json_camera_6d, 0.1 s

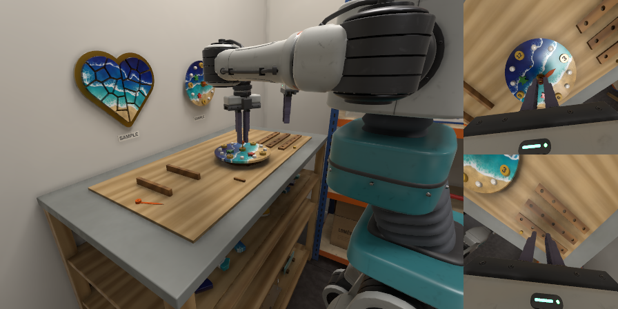R 249 -158 1026, 2 94 35, 5 -35 94, 24. L 42 -57 862, 2 94 35, 92 -16 37, 15. Base. Camera 334, -2 -94 -35
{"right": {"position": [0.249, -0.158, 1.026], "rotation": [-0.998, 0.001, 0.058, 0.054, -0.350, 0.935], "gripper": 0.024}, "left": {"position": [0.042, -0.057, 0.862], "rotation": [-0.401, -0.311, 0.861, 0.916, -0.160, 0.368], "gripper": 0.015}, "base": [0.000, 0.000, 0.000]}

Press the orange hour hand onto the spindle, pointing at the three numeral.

{"right": {"position": [0.249, -0.158, 1.026], "rotation": [-0.998, 0.001, 0.058, 0.053, -0.352, 0.935], "gripper": 0.024}, "left": {"position": [0.042, -0.047, 0.866], "rotation": [-0.401, -0.311, 0.862, 0.916, -0.161, 0.369], "gripper": 0.000}, "base": [0.000, 0.000, 0.000]}
